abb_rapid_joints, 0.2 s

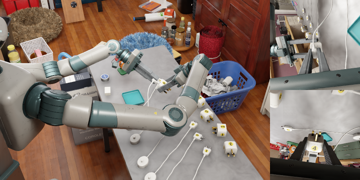R joints 58 58 -44 70 112 -96 -79, 623 -425 100, -3 69 -72, -100 0 3, 49. L joints 57 -16 -48 64 70 -62 54, 624 -381 128, -2 -87 -48, -3 49 -87, 16. Torso joints 640. Camera -546 -887 1151, 67 35 -65, 45 -89 -2
T_ROB_R: MoveAbsJ [57.6,58.0,-44.2,70.4,112.1,-96.2,-79.1], vmax, fine, tool0;
T_ROB_R: g_MoveTo 49.2;
T_ROB_L: MoveAbsJ [57.3,-15.7,-47.7,63.9,70.1,-61.6,53.8], vmax, fine, tool0;
T_ROB_L: g_MoveTo 16.0;
Set_torso [640.3];

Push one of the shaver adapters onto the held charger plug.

T_ROB_R: MoveAbsJ [57.6,57.9,-44.1,70.7,112.3,-96.1,-78.8], vmax, fine, tool0;
T_ROB_R: g_MoveTo 36.9;
T_ROB_L: MoveAbsJ [57.3,-16.7,-47.8,62.5,70.0,-60.9,53.1], vmax, fine, tool0;
T_ROB_L: g_MoveTo 0.1;
